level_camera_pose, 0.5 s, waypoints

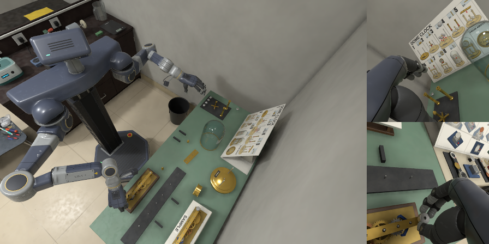R -230 1016 150, 1 100 1, 23 0 -97, 13, tips 15 33 124, 24 61 125, 6 61 125, -10 43 56, -22 42 51. L 125 850 748, 40 91 -4, -85 39 36, 96, tips 15 12 123, 21 -106 124, 4 -106 125, -13 -107 122, -28 -104 102. Base. Camera 1108, 6 85 53, 100 -7 0
R443754288501600501523500403013t500500500i500500500m500500500r500500500l500500500 L531713437540591496415539536096t500500500i500500500m500500500r500500500l500500500 B500500500

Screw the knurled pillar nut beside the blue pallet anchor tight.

R442754288500600500424500435000t502513496i499495498m500494497r500500499l501500500
